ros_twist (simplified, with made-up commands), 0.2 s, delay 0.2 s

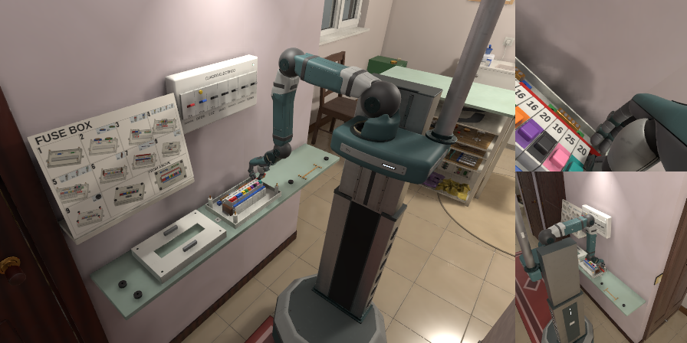R 48 -478 62, -1 -8 -100, 0 -100 8, 15, tips 15 32 124, 21 61 125, 4 62 125. Base. Camera 991 337 936, -63 -54 -56, -66 75 3

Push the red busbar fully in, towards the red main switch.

twist: {linear: {x: -0.060, y: 0.003, z: -0.010}, angular: {x: -0.05, y: 0.10, z: 0.00}}
gripper: {position: 0.016}
thumb: {thumb_x: 0.000, thumb_y: -0.006, thumb_z: 0.005}
index: {index_x: 0.000, index_y: 0.000, index_z: 0.000}
middle: {middle_x: 0.000, middle_y: 0.000, middle_z: 0.000}
cmd_vel: {linear: {x: 0.000, y: 0.000}, angular: {z: 0.00}}
